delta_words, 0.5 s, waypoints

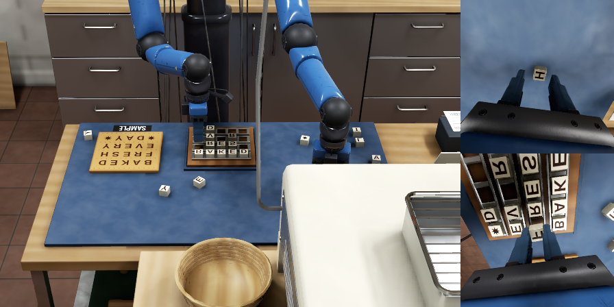R -88 1123 1656, 0 100 0, 8 0 -100, 23. L 271 1138 1449, 0 100 -1, 99 0 -17, 44. Base. Camera 1203, 0 58 81, 100 -1 0

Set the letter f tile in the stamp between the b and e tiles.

R right 2 down 1 near 2 cw 4 close 23 L right 5 near 3 ccw 1 B500500500
